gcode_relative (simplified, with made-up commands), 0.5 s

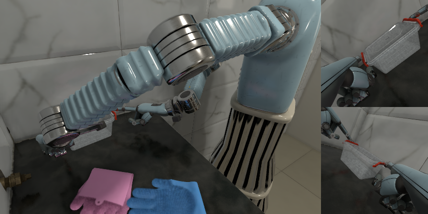R 403 301 21, 14 27 -95, 96 21 20, 0, tips 35 119 86, 23 208 79, 6 62 69, -9 58 64, -22 58 57. L 461 571 61, -11 4 -99, -95 30 12, 0, tips 35 -120 83, 15 -210 74, 6 -62 69, -9 -57 67, -21 -57 61. Camera -16 793 509, 45 -73 -51, -84 -54 3

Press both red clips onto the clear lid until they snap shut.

T1 G91 G1 X-0.6 Y0.3 Z-0.1
T1 M100 (index) -1.1 0.8 -1.5
T2 G91 G1 X-0.4 Y-0.4 Z0.2
T2 M100 (index) -7.4 6.8 13.6
